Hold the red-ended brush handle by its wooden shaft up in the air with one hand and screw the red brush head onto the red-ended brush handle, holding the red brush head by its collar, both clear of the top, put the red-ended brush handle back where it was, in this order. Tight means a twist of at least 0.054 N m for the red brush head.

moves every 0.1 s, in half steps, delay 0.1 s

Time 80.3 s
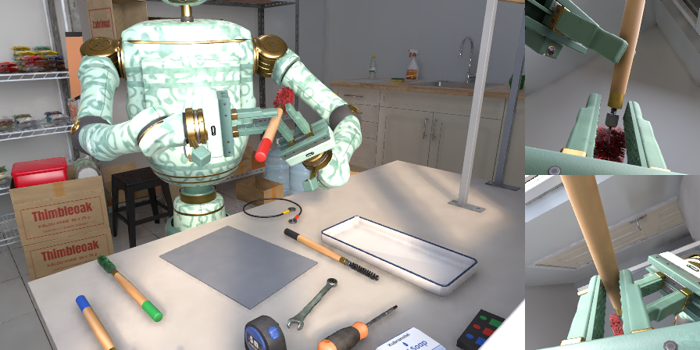C518 R507527430599495516502598521015e403542472 L509525442455424453589462475023e557550534

L498500503519476600500
L498500503519478600500e357578509
L499498502520478603500
L498500503520478598500e334536493
L499500506517482580500
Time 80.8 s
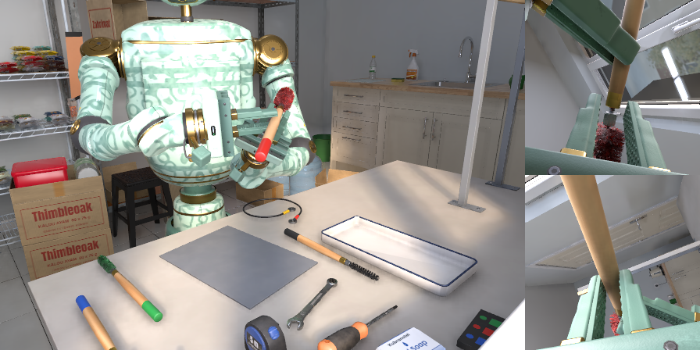C518 R507527430599494516502598521015e403542472 L509524442540431439585553495023e523572537

L500498504512488558500
L501500503505494534500
L499500502
hold
hold
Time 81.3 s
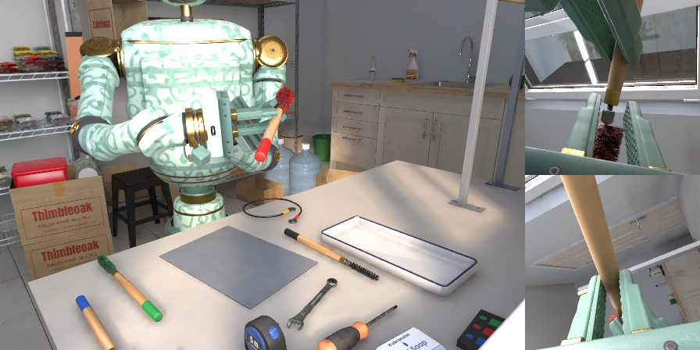C518 R507527430599494516502598521015e403542472 L509525442570462440553585508023e500574536

hold
hold
L499496502
hold
hold
L500498500
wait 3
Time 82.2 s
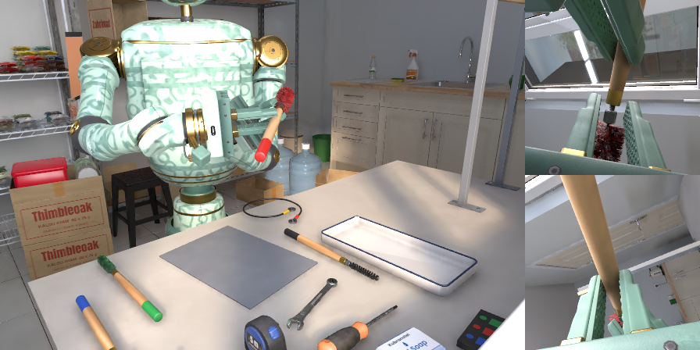C518 R507527430599494516502598521015e403542472 L509524442570462440553585508023e500573535

L501498503500500500485
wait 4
L499498502500500500497
hold
hold
L502498501498502487500
L502498501495504474500
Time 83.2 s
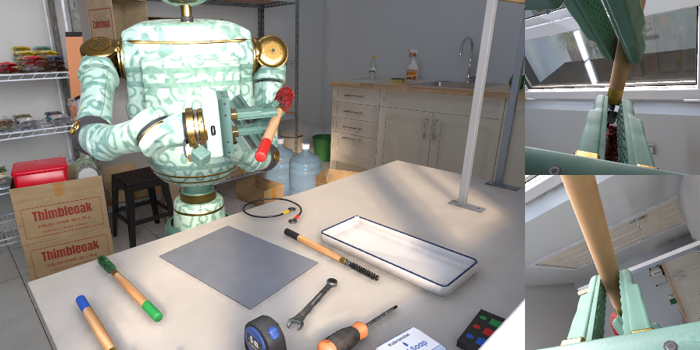C518 R507527430599494516502598521015e403542472 L509524443570462439552585508011e500573536

L503498502492508460500
L502498501490512447500
L502498501488512442500
L502498501488512442500
L500496500488512442500e602468498
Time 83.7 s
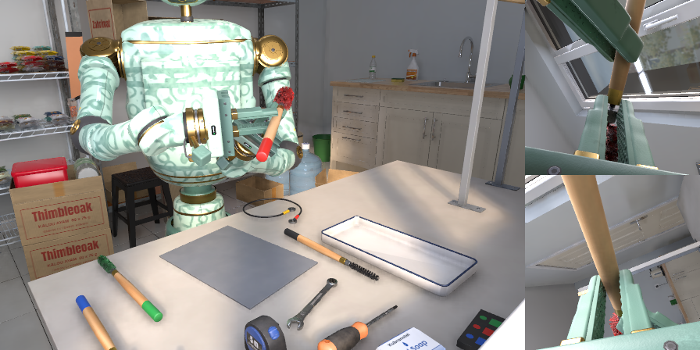C518 R508527430599494515502598521015e403542472 L509524443540432439584553496011e526572538

L500496500488512442500
L502496501488512442500
L502496501488512442500
L499496502488512442500
L499498502487512443500
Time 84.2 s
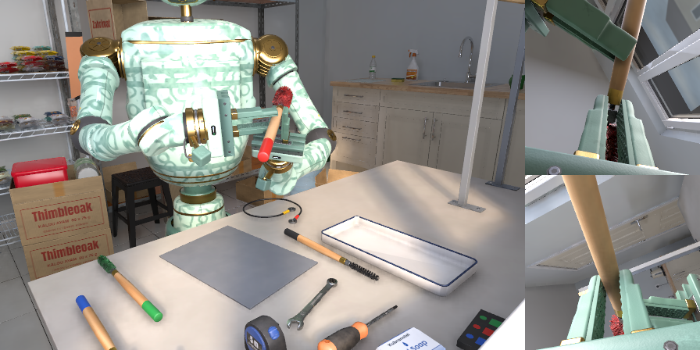C518 R507526430599494515503598521015e403543472 L509524442495418444598506483011e545563538

L499498502487512443500
L500496500488512442500
L500496500488512442500
L499498502490510443500e545432483
L499498502490510443500
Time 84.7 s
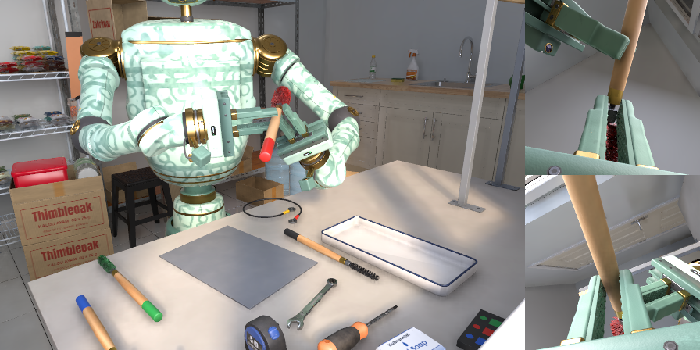C518 R507527430599494515503598521015e403543472 L509524442446429455584452475011e560547534

L500498500490512443500
L500498500490512443500
L499498502490512443500
L499498502490512443500
L500498500490510443500
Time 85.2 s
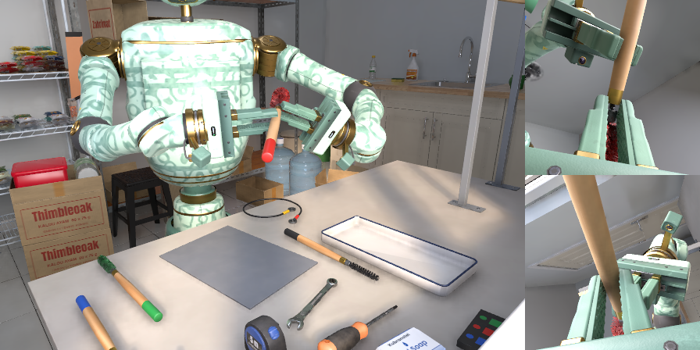C518 R507527430599494515503598521015e403543472 L509524442412466468543413474011e569529530

L500498500490510443500
L500498500490512443500
L500498500491512441500
L500498500491510441500
L500498500490510443500e494428482
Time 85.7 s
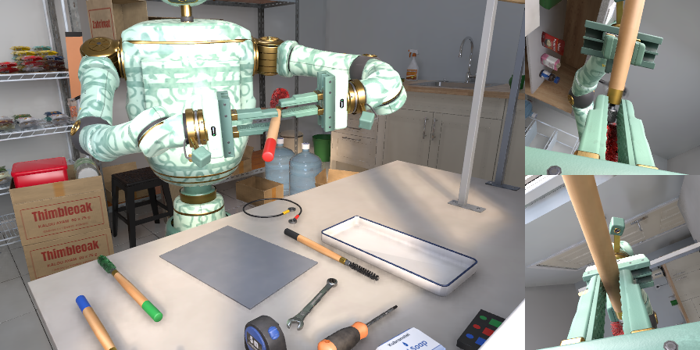C518 R507527430599494515503598521015e403543472 L509524442403516479488403481011e571511525

L499498502492512444500
L500498500493512442500
L498498499491510441500
L497498501491510441500
L497498501491512441500
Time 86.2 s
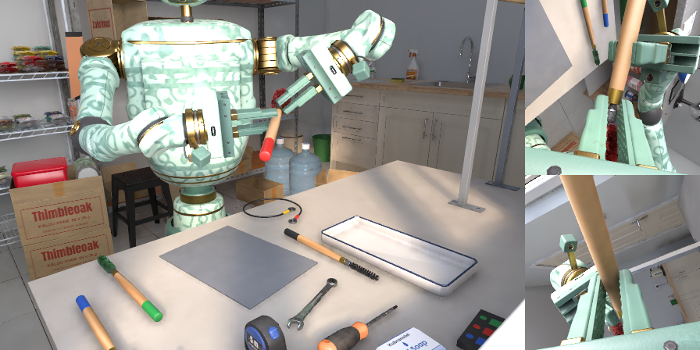C518 R507527430599494516503598521015e403543472 L509523442427567485433426493011e566488520

L496498500493512442500
L496498500493512442500
L495500501493514442500
L495500501493514442500
L495500501493514442500
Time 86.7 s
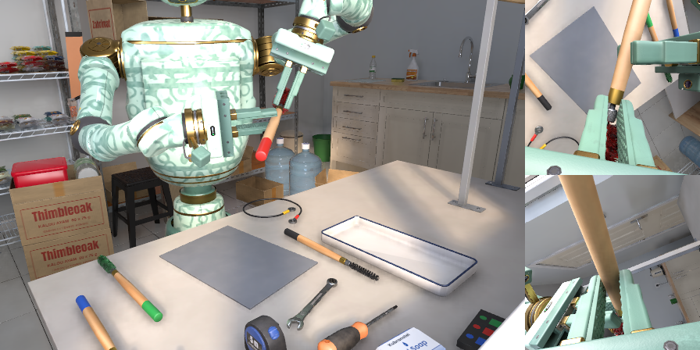C518 R507527430599494516503598521015e403543472 L509523442467593485406467504011e558474515

L495500501493514442500e433438483
L493500503493514442500
L493500503493514442500
L493502503493512442500
L492502502493512442500
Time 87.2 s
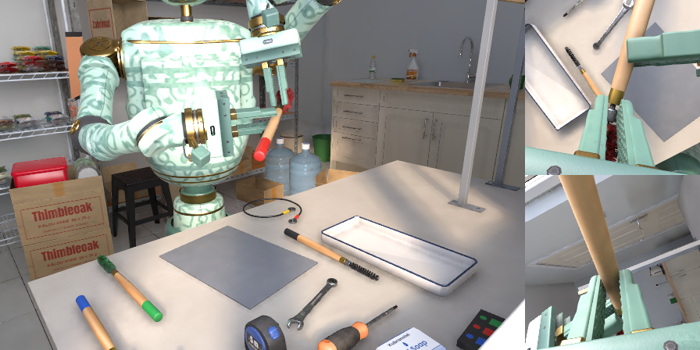C518 R507527430599494516502598521015e403542472 L508523442519596479404522517010e540459511

L492502502495514443500
L493502503494514445500
L493502503495510455500
L493502503496508467514
L496504502499504483500
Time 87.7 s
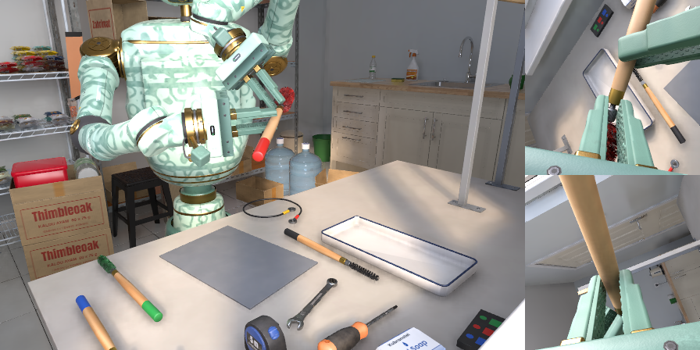C518 R507527430599495516502598521015e403542472 L507523442561573469430568522007e518452508

L498502503501502494500
hold
hold
hold
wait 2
L499502502
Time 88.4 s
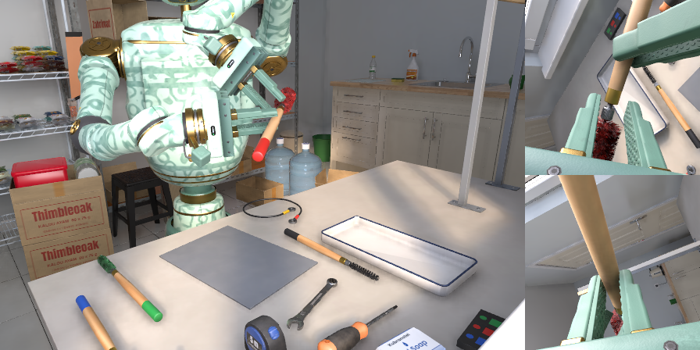C518 R507527430599494516502598521015e403542472 L507524442566568468436573524024e514452507

hold
hold
hold
L504498498504504521500
L509498494507508546500
L509500496512498570500
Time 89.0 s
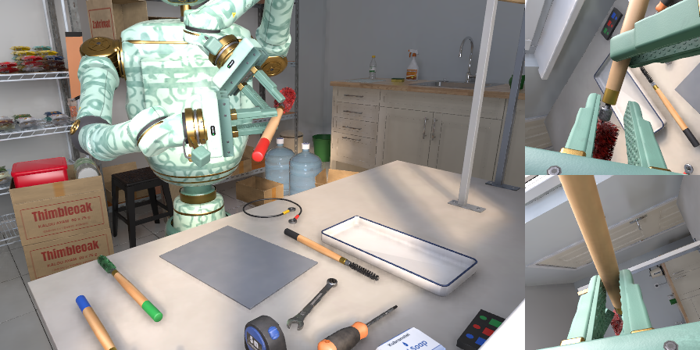C518 R507527430599494516502598521015e403542472 L507524442561572468432569525024e517452507

L507500500518486590500
L505498499520480598500
L505498499522478600500
L504500500522478600500
L504502500521478601500
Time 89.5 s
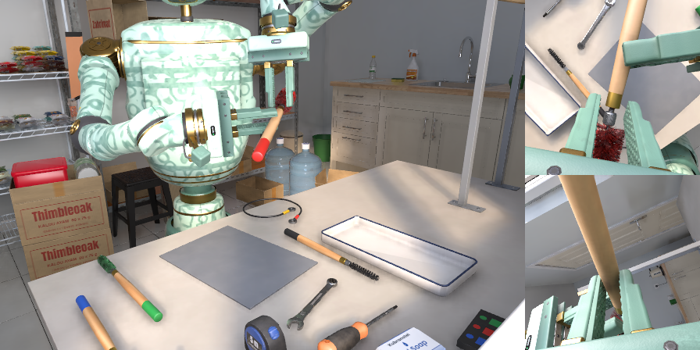C518 R507527430599495516502598521015e402542472 L509523441492598484402496520024e549466512

L503502502521478601500
L503502502521478601500
L502504501519478600500
L502504501521478601500
L499502502521478601500
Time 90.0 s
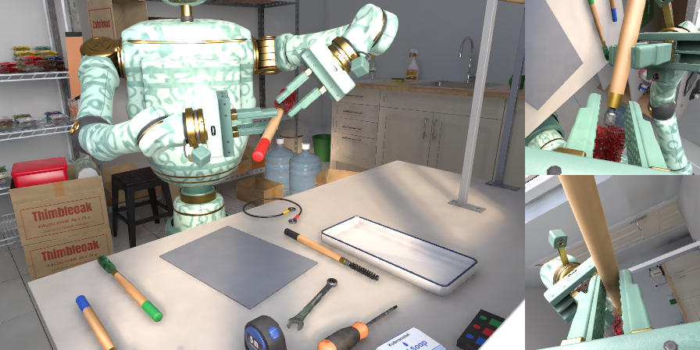C518 R507527430599495516502598521015e403542472 L510524441418556491444417494024e566494518

L499502502521478601500e512612531
L498502503521478601500
L499502502521476601500
L498502503521476601500
L496502502521478601500
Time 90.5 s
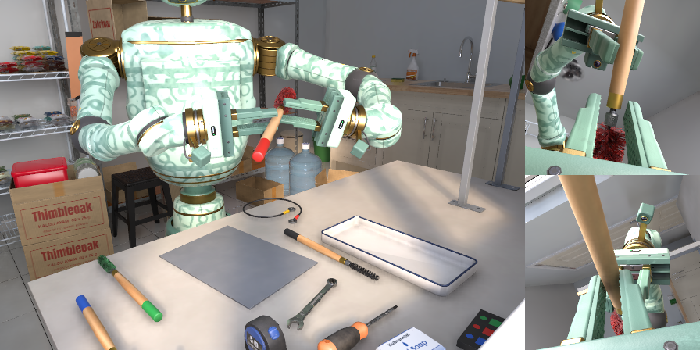C518 R507527430599495516502598521015e402542472 L510524441407472475534410473024e568525525

L496502502522478602500e454606530
L497502501522478602500
L496500502522478600500
L496500502522476600500
L497500501522476602500e389594517
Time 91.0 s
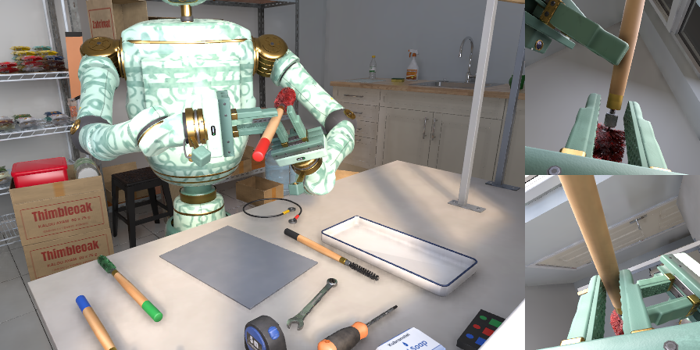C518 R507527430599494516502598521015e403542472 L509525441470419450595480475024e554553533

L499500502522478602500
L498500503523478601500
L499500506523478598500
L499500506517482580500e366522489
L500500504512488558500
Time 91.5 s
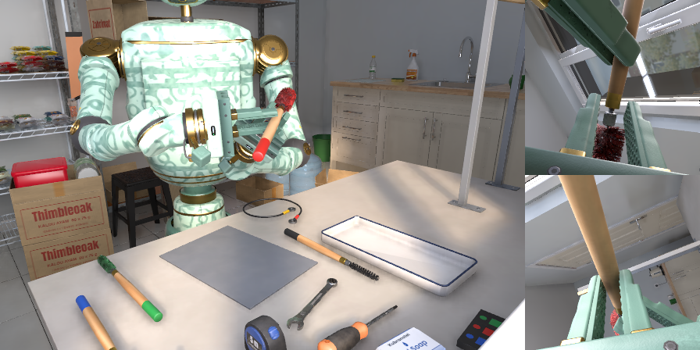C518 R507527430599494516502598521015e403542472 L510524442552442437574567499024e519572536

L501500503508494533500
hold
hold
hold
hold
hold
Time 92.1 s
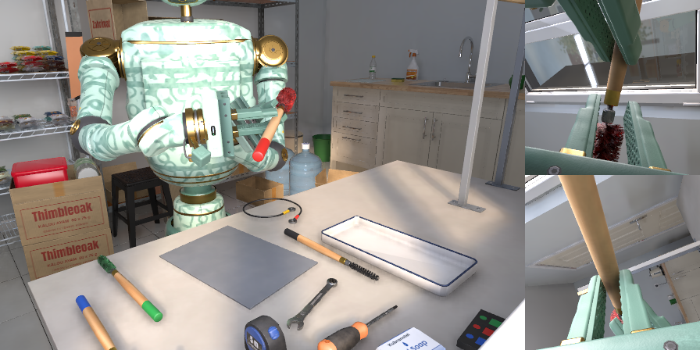C518 R507527430599494516502598521015e403542472 L510525442569462438553585507024e506573534

L500496500
hold
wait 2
L498498503
L500498504500500500484
L501498503
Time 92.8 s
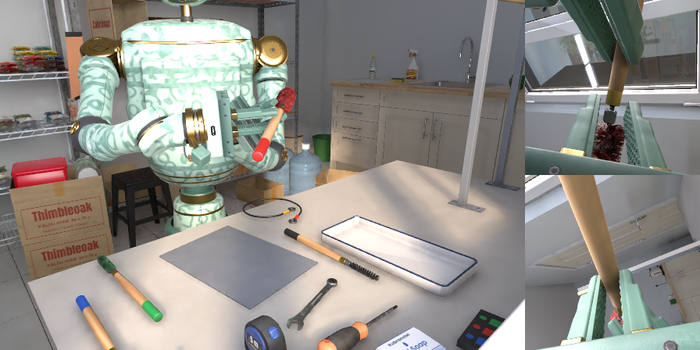C518 R507527430599494516502598521015e403542472 L510524442569462438553585507021e506573534

hold
hold
L499498502500500500497
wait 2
L502498501496502488500
L502498501492506474500
L504498500490508459500
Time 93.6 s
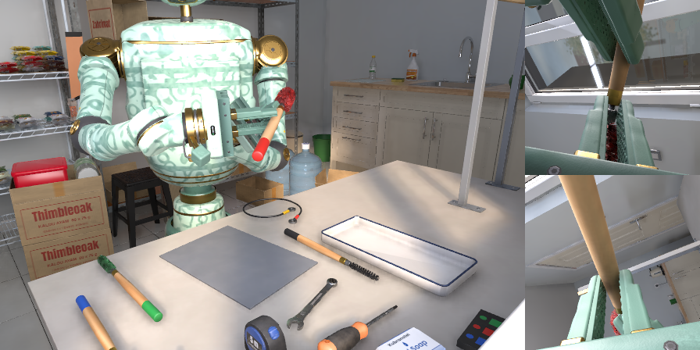C518 R507527430599494516502598521015e403542472 L510524442565457437558581505010e508573534

L502498501489510449500
L502498501487512443500
L500496500487512441500
L502496501486512442500e593462497
L502496501487512443500
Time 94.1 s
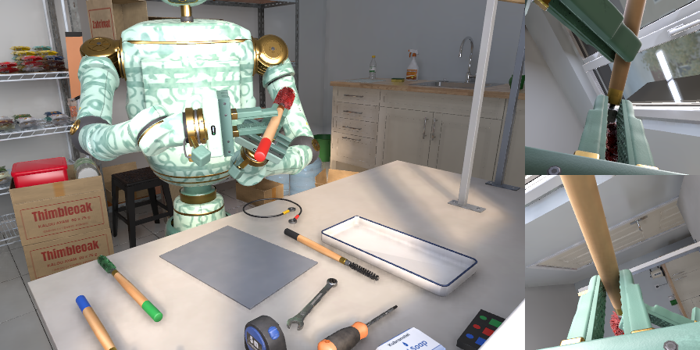C518 R507527430599494515502598521015e403542472 L510524442528426439590543490011e531570537

L502496501487512443500
L500496500487512443500
L500496500486512442500
L500496500486512442500
L499496502487510443500
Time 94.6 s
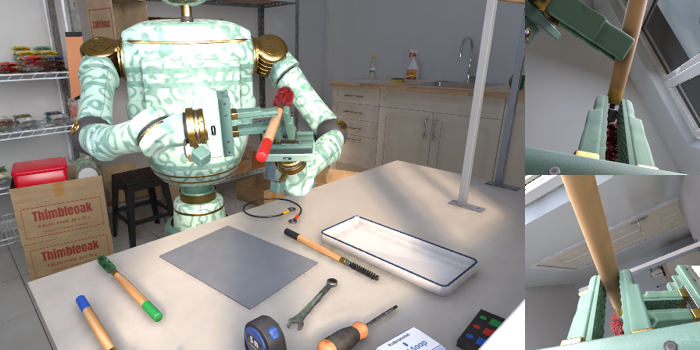C518 R507527430599494515503598521015e403543472 L510524442478418448597489477011e551557535

L497498501487510443500
L497498501488510442500
L500498500488510442500e540432484
L500496500487512443500
L500498500489512444500
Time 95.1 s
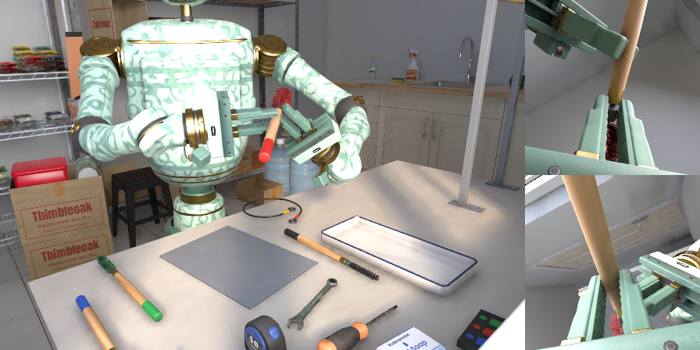C518 R507527430599494515503598521015e403543472 L509524442432438461573438472011e563541532

L497498501490510443500
L499498502488510442500
L499498502487510443500
L500498500489510444500
L500498500490510443500
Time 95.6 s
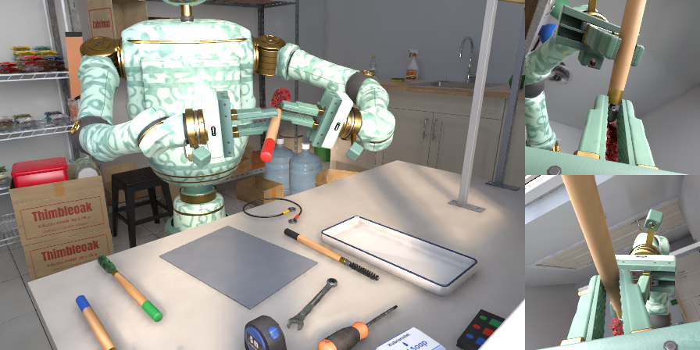C518 R507527430599494515503598521015e403543472 L509524442406479473527407475011e570524528

L500498500491510441500
L500498500490510443500
L500498500490512443500e497428482
L500498500491512441500
L498498499491510441500
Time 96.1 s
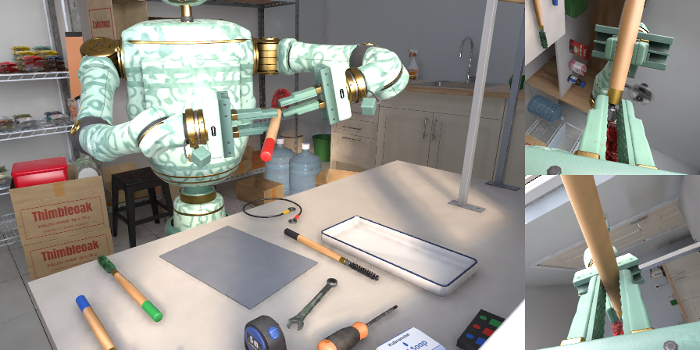C518 R507527430599494515503598521015e403543472 L509524442406531483472405484011e571506524

L497498501490510443500
L497498501490510443500
L498498499491512441500
L497498498491512441500
L496498500491512441500
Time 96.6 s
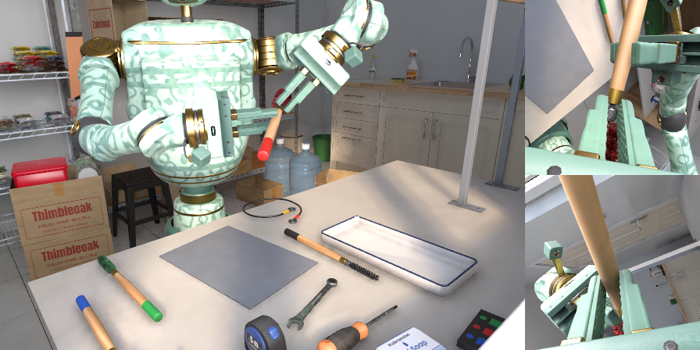C518 R507527430599494516503598521015e403543472 L509523442435575487425434496011e566487519

L496498500491512441500
L496498500490512443500
L495500501492512444500e445432486
L495500501493514442500
L495500501493514442500
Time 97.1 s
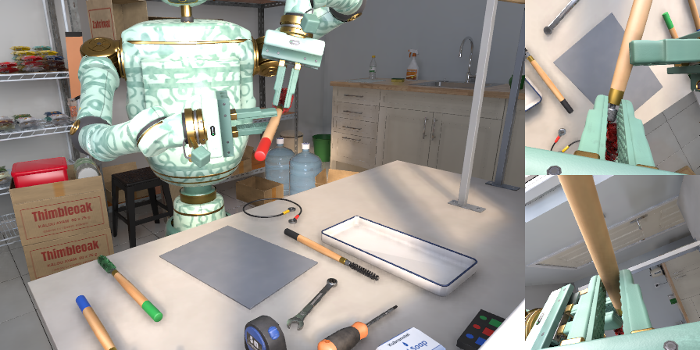C518 R507527430599494516503598521015e402543472 L509523442482597484402483509011e554469515

L492500502493514442500
L492500502493512442500
L493502503493512442500
L493502503493514442500
L493502503493514442500
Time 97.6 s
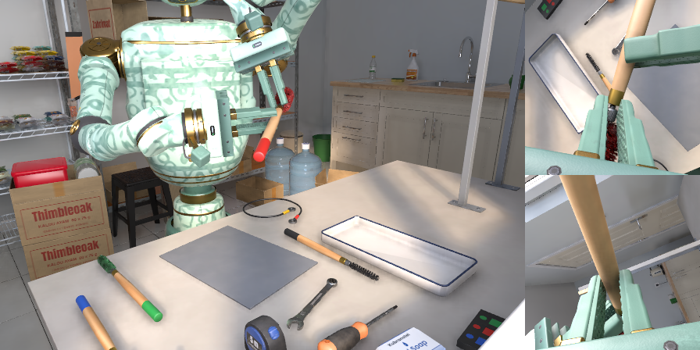C518 R507527430599494516502598521015e403542472 L508523442534591476410538519011e534456511

L493502503494512445500
L493502503496510453500
L493502503496508467513
L495504501499506483500
hold
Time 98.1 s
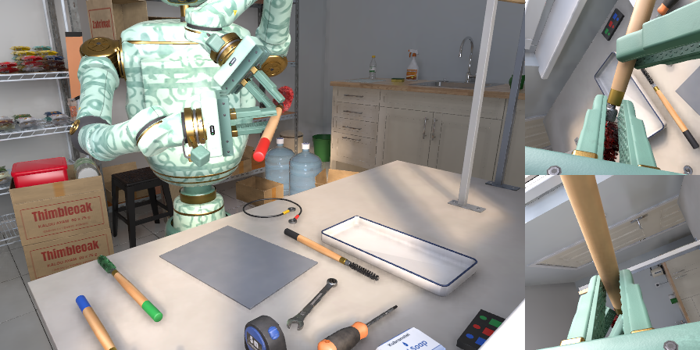C518 R507527430599494516502598521015e403542472 L507523442565568467435573523024e514451508

hold
hold
L498500503
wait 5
L501500503
hold
hold
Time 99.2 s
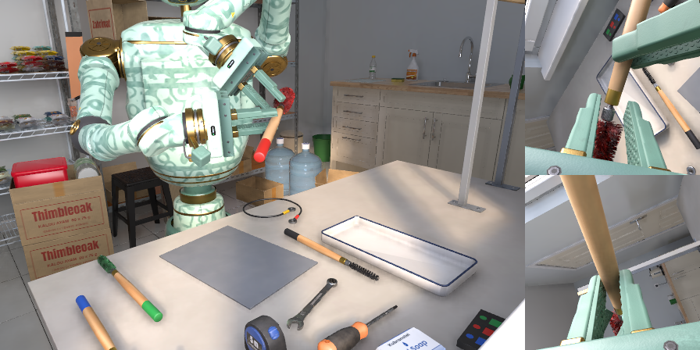C518 R507527430599494516502598521015e403542472 L507524442565568467436573524024e513451508

L499500502
hold
L501498498503500511500
L503498495505502531500
L506500494510498557500
L507500497514490581500
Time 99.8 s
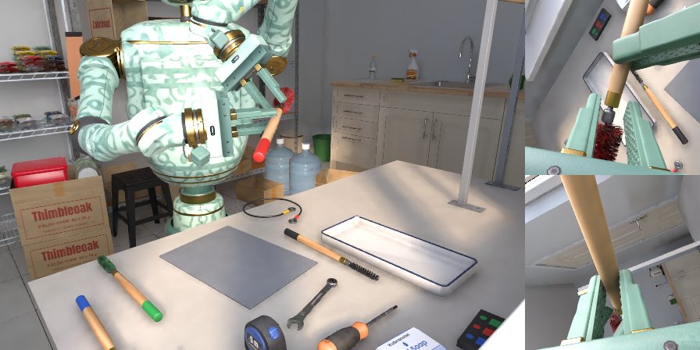C518 R507527430599494516502598521015e403542472 L507524441553579469425561526024e518451508

L505498499518482595500
L504498500519478600500
L504500500519478600500
L506500501519480600500
L504502500519478600500
